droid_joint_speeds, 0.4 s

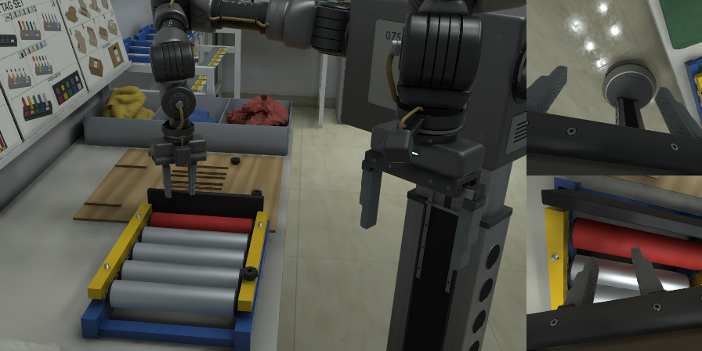R joints 100 61 -118 123 -71 -6 83, 402 -392 139, 0 1 -100, -92 39 0, 42. L joints 129 27 -129 90 -72 34 147, 564 288 371, 0 0 -100, 0 -100 0, 110. Torso joints 795. Base. Camera 1097 598 691, -64 -66 -39, -73 68 3

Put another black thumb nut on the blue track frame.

[0.18, 0.70, -0.14, -0.01, -0.11, -0.02, -0.73, 0.62, 0.00, 0.00, 0.00, 0.00, 0.00, 0.00, 0.00, 0.00, -0.002, 0.000, 0.000, 0.000]
